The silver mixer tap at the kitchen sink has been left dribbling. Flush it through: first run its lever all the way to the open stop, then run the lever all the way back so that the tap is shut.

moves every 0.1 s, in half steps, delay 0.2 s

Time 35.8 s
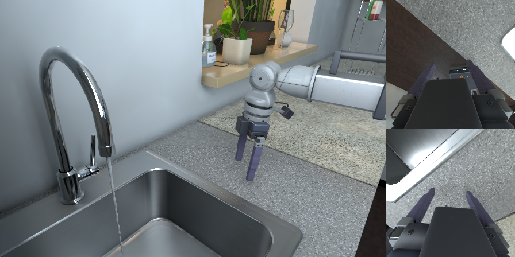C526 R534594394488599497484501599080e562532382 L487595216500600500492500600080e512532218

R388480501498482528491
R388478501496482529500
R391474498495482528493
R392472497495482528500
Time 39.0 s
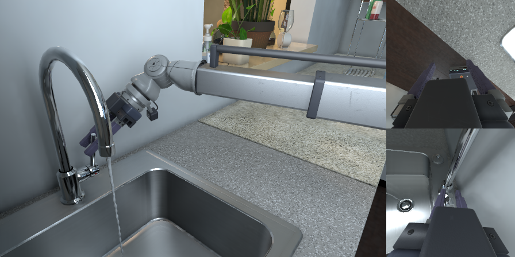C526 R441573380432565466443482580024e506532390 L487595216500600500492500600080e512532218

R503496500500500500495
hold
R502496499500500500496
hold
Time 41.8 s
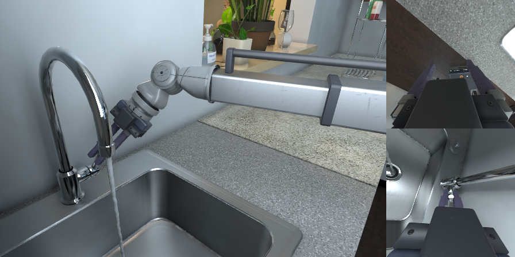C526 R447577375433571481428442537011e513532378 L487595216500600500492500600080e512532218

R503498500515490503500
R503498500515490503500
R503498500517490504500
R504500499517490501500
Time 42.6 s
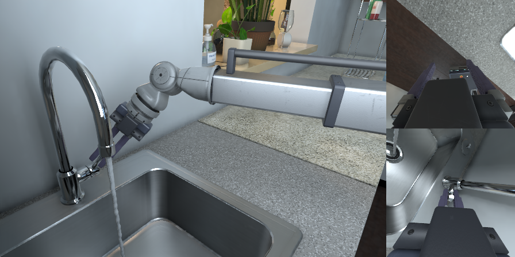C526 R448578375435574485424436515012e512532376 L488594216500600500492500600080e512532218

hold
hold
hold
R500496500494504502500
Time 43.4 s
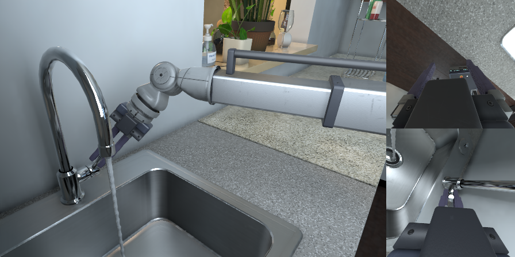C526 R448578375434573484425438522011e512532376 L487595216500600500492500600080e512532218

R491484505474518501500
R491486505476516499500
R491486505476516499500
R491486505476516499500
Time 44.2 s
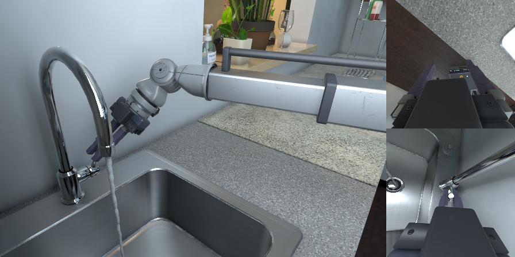C526 R445575377432569476433454558011e511532382 L487595216500600500492500600080e512532218

R491488505480512498500
R490488506482512497500
R490488506482510497500
R491488505483510499500
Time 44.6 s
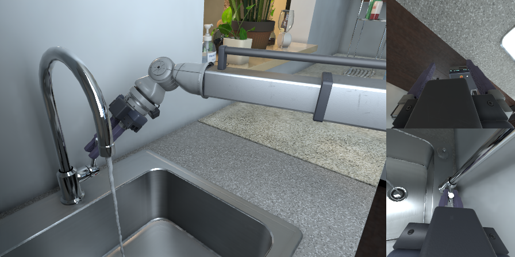C526 R444574378431567472437465569011e509532386 L487595216500600500492500600080e512532218

R491490505483510499500
R490490506483508496500
R490490506483508496500
R490490506485508497500
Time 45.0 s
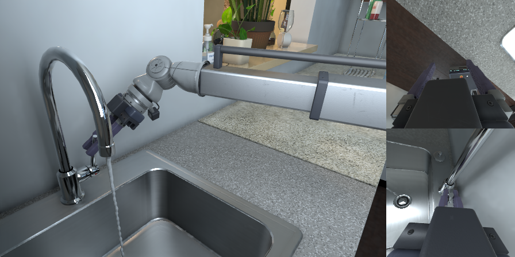C526 R442573379432566468441476577011e508532389 L487595216500600500492500600080e512532218

R490490506485508497500
R490490506485506494500
R490492506486506496500
R490492506486508496500
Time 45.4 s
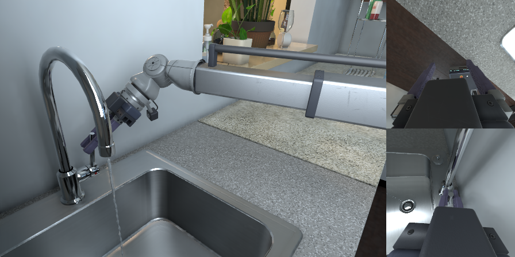C526 R440573381433565464444487582011e505532392 L487595216500600500492500600080e512532218

R490492506486508496500
R491492505489506496500
R493492504490506498500
R493492504492504496500
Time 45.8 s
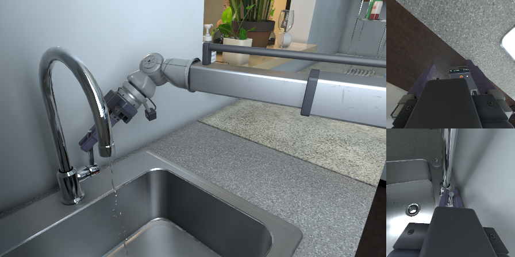C526 R439573382434564461447498585011e502532395 L487595216500600500492500600080e512532218

R493494504493504498500
R502496499500500500500
hold
hold
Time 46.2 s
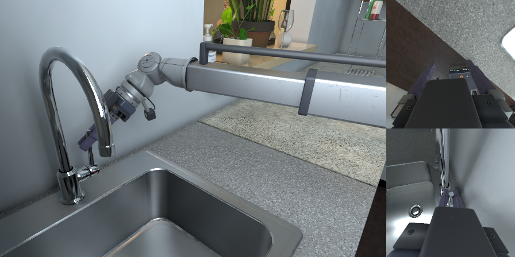C526 R438573382435564459449503586011e501532397 L487595216500600500492500600080e512532218

hold
hold
hold
R502496499500500500523
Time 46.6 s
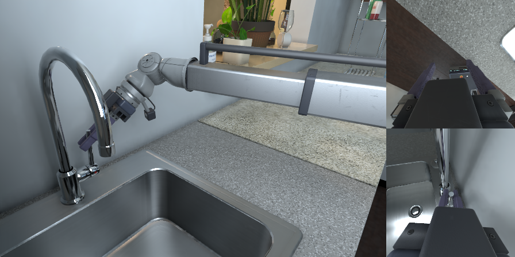C526 R438573382435564459449502586011e501532397 L487595216500600500492500600080e512532218

hold
hold
hold
hold
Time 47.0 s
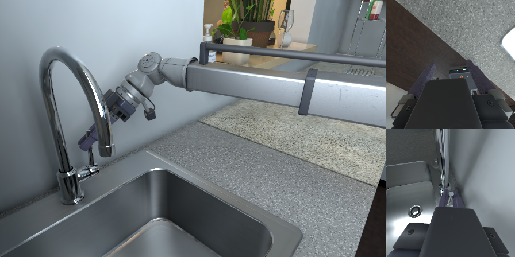C526 R438573382435564460449502586015e501532397 L487595216500600500492500600080e512532218

hold
hold
R514496504
R527496511500500500503
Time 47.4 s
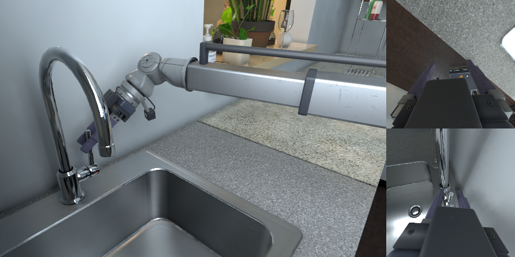C526 R438573382435564459449502586034e501532397 L487595216500600500492500600080e512532218

R547496518
R565496521500500500536
R584496513
R600496497500500500538
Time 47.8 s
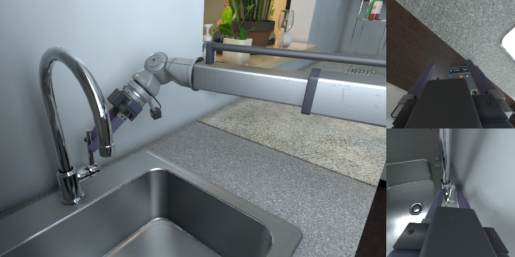C526 R443573384435564459449502586034e506532398 L487595216500600500492500600080e512532218

R595496485
R576498478
R546498480
hold
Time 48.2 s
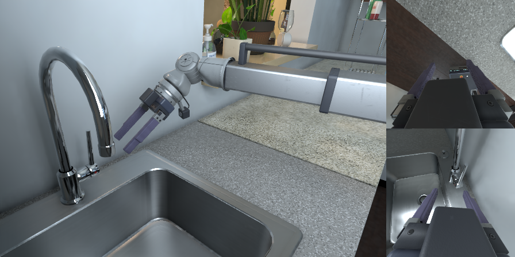C526 R460572386435564459449502586065e525532398 L487595216500600500492500600080e512532218

R504498499
hold
hold
hold
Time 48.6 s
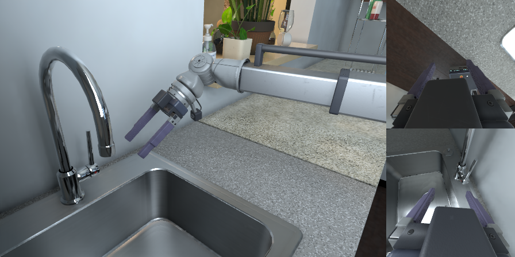C526 R468573383435564459449502586080e530532395 L487595216500600500492500600080e512532218

L502498499
hold
R503496497
hold
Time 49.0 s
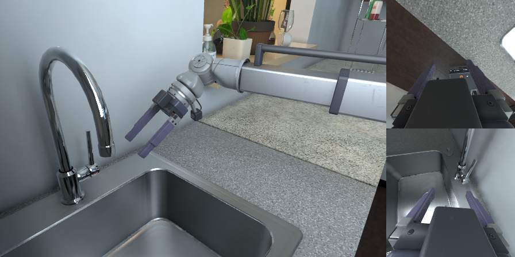C526 R468573383435564459449502586080e530532395 L487595216500600500493500600080e512532218

hold
hold
hold
hold
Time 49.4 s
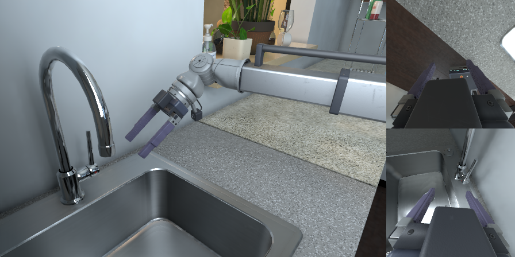C526 R468572383435564459449502586080e531532395 L487595216500600500492500600080e512532218

hold
hold
hold
hold
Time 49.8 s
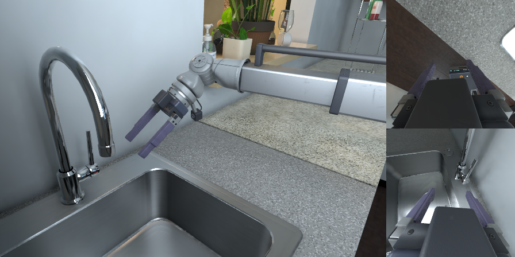C526 R468572383435564459449502586080e531532395 L487595216500600500492500600080e512532218

hold
hold
hold
hold
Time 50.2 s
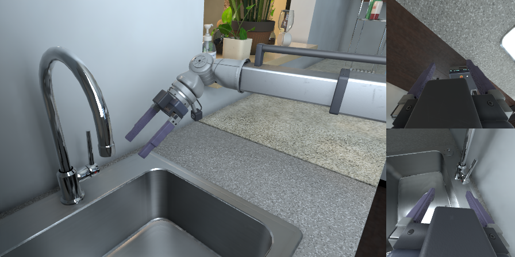C526 R468572383435564459449502586080e531532395 L487595216500600500492500600080e512532218

hold
hold
hold
hold
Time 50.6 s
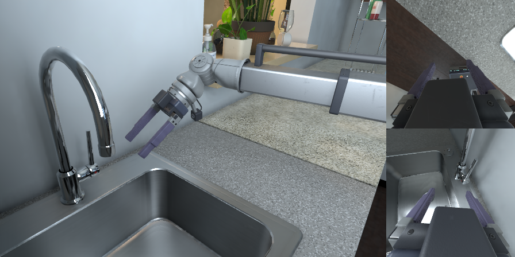C526 R468572383435564459449502586080e531532395 L487595216500600500492500600080e512532218

done
